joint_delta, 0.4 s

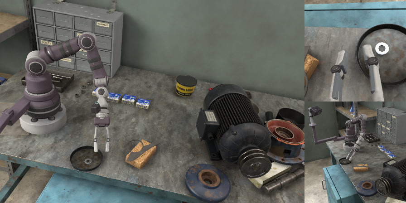R joints -24 57 -19 113 33 6 -99, 278 -125 51, 24 -71 -67, -95 -32 0, 23. Camera 483 -769 711, -7 83 -56, 98 17 12

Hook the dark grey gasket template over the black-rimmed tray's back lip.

R449578488216536706413492
